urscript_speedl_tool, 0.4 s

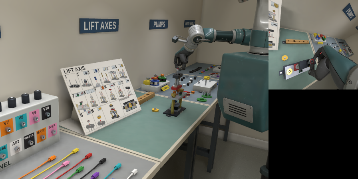R 251 276 1385, 0 100 -1, -32 1 95, 8, tips 17 30 107, 18 61 108, 6 45 63, -10 43 57, -22 42 51. Base. Camera 504, 1 27 96, 100 -5 0

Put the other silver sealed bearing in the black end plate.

speedl(in_tool([0.004, 0.001, 0.001, 0.00, 0.00, 0.00]), a=5)
rq_move(255)
set_thumb([0.000, 0.000, 0.000])
set_index([0.000, 0.000, 0.000])
set_middle([0.000, 0.000, 0.000])
set_ring([0.000, 0.000, 0.000])
set_little([0.000, 0.000, 0.000])
set_base([0.000, 0.000, 0.000])
